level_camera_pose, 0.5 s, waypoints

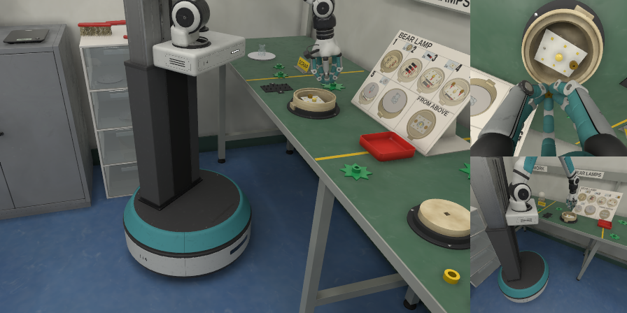R 340 481 1369, 18 98 -3, 23 -1 97, 12, tips 0 -13 147, 13 -4 146, 9 12 146, -8 12 147, -13 -5 146. Base. Camera 1387, 1 51 86, 100 -2 0
R585620592518598497523499597012t500500500i500500500m500500500r500500500l500500500 B500500500

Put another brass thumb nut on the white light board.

R577626578500600500533500594000t500510495i487503493m490489492r509488492l513506492
